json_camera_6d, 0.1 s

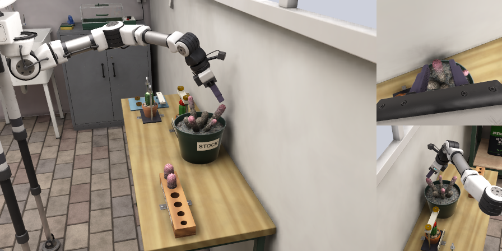R 114 -108 1242, 52 76 39, 8 42 -91, 43. Camera 1455, 0 -89 -45
{"arm": {"position": [0.114, -0.108, 1.242], "rotation": [0.850, -0.502, -0.159, 0.076, 0.417, -0.906], "gripper": 0.043}}

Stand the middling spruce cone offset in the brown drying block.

{"arm": {"position": [0.116, -0.109, 1.253], "rotation": [0.849, -0.505, -0.153, 0.085, 0.416, -0.905], "gripper": 0.043}}
